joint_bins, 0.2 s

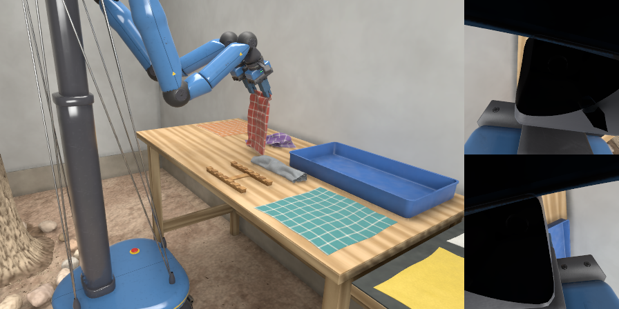R joints 6 10 119 5 -99 -93, 560 -244 271, 50 4 -87, 87 -2 50, 2. L joints -44 29 89 -19 -93 -52, 558 -145 273, 51 -4 -86, -86 0 -51, 4. Torso joints 783. Base. Camera -301 -1316 478, 52 79 -32, 84 -54 1

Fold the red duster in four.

128 124 128 128 132 127 0 127 125 128 128 131 130 0 128 128 128 128
